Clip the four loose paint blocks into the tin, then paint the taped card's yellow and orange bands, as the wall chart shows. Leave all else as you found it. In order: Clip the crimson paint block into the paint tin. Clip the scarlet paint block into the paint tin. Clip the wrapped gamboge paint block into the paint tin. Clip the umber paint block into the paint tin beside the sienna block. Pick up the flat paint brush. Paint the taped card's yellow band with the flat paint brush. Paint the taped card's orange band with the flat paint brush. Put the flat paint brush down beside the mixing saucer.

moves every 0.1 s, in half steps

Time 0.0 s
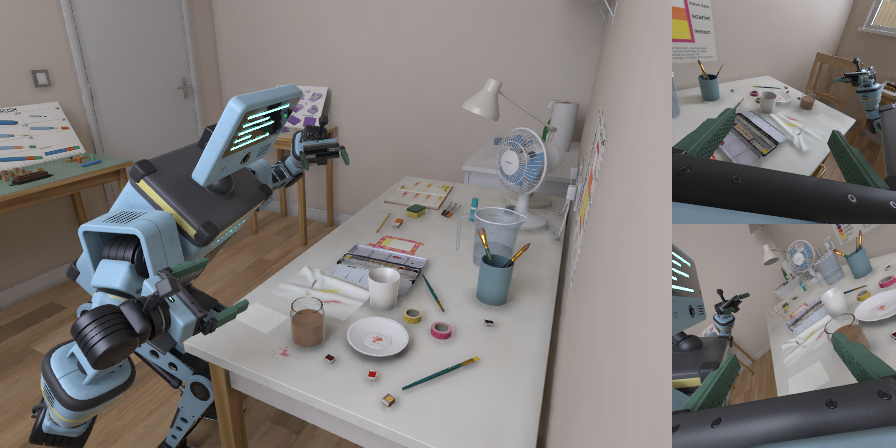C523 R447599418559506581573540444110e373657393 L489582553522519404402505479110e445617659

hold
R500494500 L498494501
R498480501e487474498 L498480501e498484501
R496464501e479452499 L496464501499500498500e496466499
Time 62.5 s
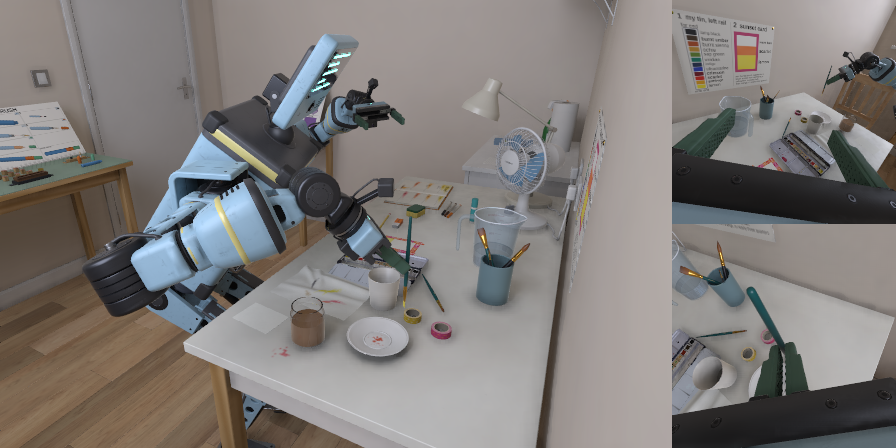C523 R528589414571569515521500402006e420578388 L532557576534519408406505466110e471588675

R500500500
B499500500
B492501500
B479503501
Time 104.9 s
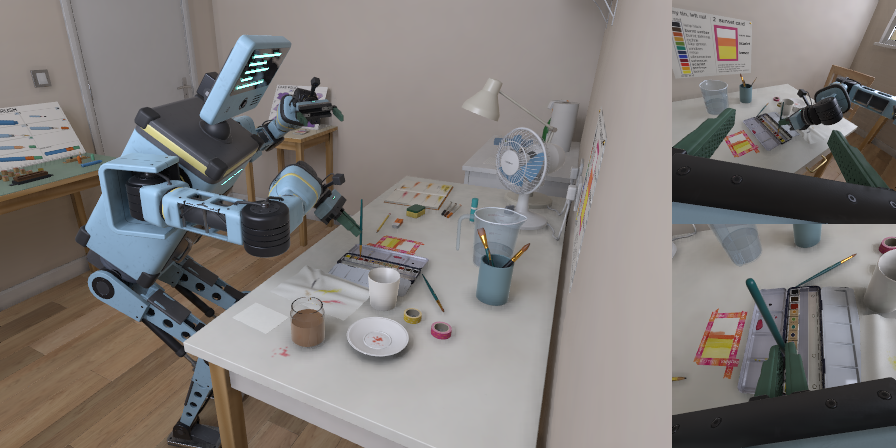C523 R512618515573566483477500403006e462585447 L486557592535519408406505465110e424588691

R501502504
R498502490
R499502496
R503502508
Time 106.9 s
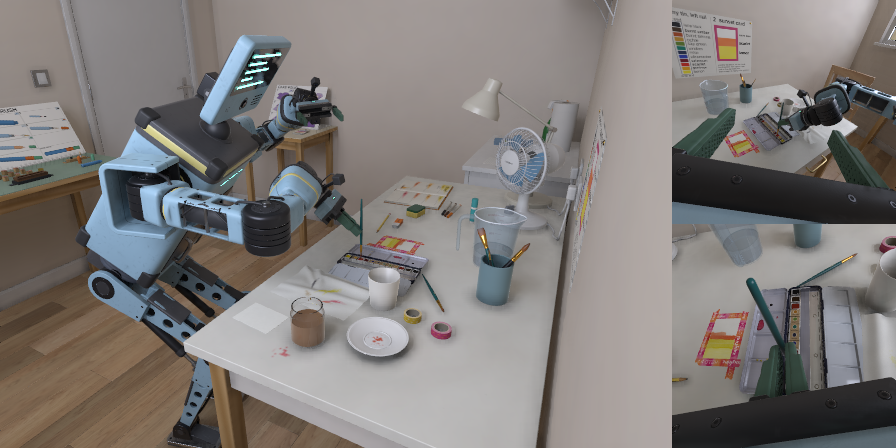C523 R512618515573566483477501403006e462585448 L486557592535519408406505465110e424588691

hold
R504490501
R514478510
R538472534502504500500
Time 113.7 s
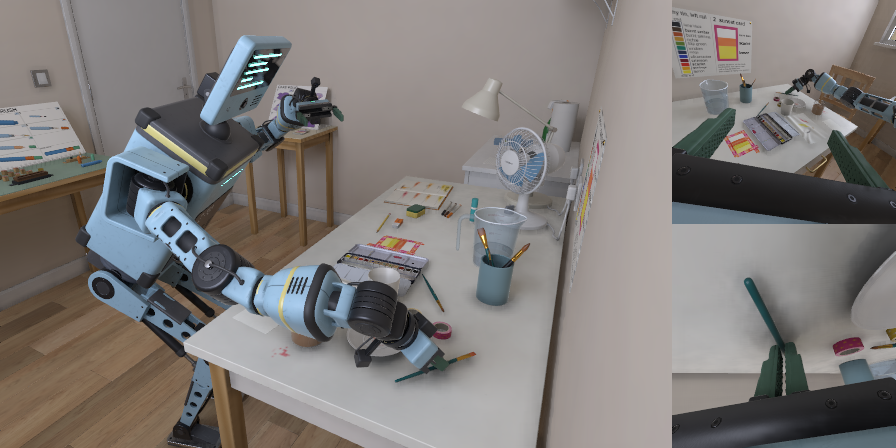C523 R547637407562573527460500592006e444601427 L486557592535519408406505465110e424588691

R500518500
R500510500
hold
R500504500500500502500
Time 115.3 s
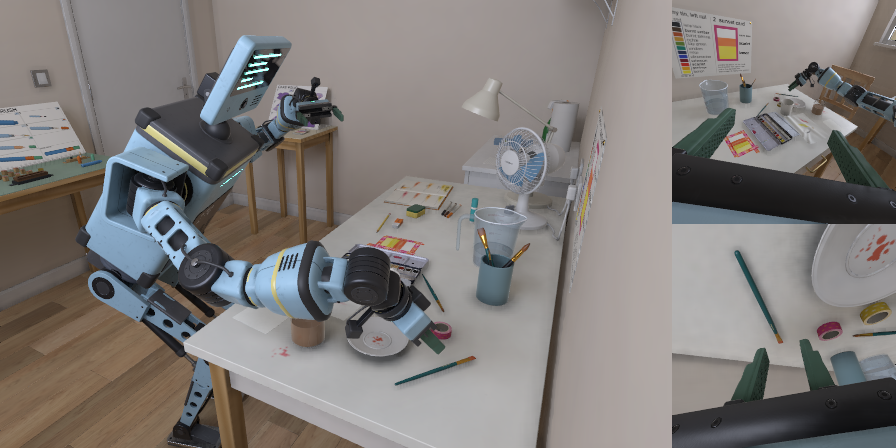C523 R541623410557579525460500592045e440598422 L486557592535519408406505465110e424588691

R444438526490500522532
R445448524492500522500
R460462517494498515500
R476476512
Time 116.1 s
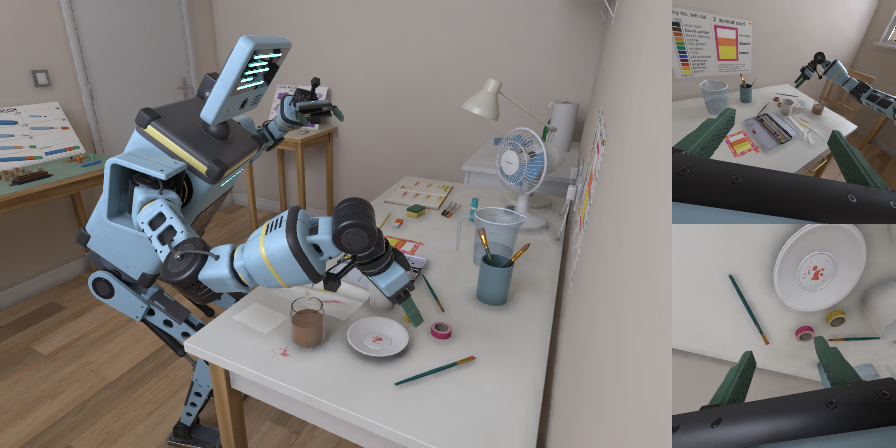C523 R530612415546587520460500592070e435593418 L486557592535519408406505465110e424588691

hold
hold
hold
hold
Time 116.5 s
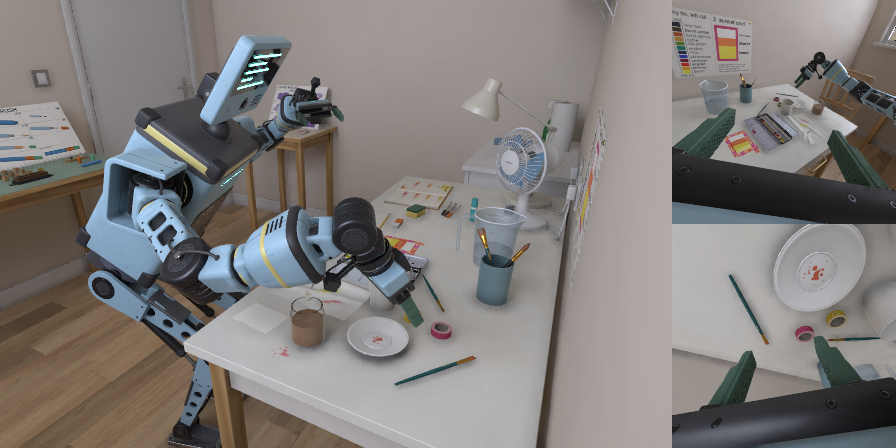C523 R530612415546587520460500592070e435593418 L486557592535519408406505465110e424588691

hold
hold
hold
hold
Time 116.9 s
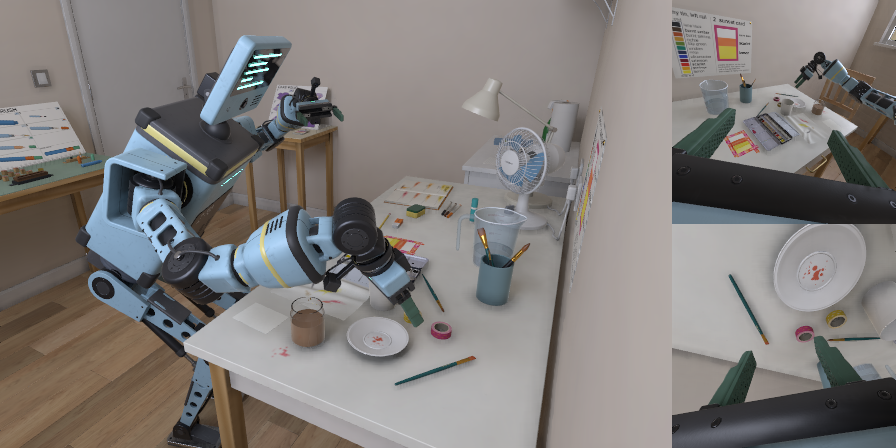C523 R530612415546587520460500592070e435593418 L486557592535519408406505465110e424588691

hold
hold
hold
hold
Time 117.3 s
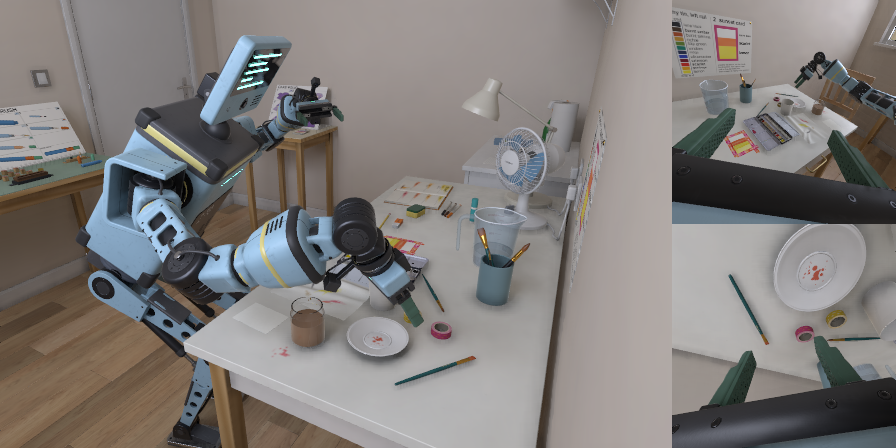C523 R530612415546587520460500592070e435593418 L486557592535519408406505465110e424588691

hold
hold
hold
hold
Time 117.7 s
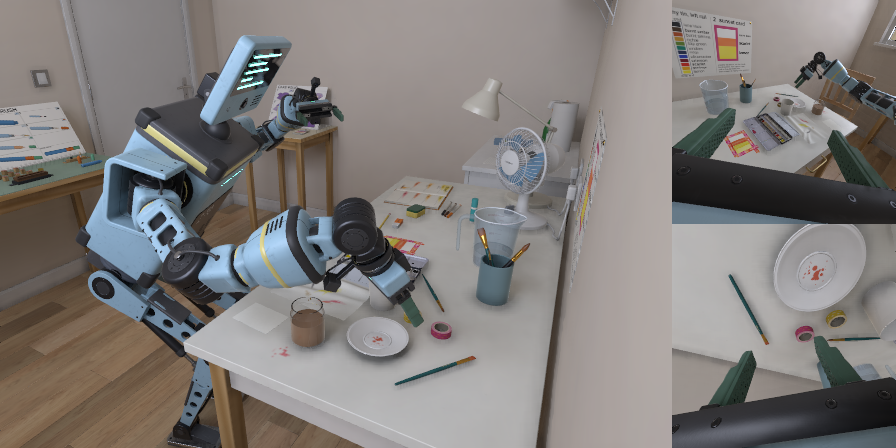C523 R530612415546587520460500592070e435593418 L486557592535519408406505465110e424588691

done
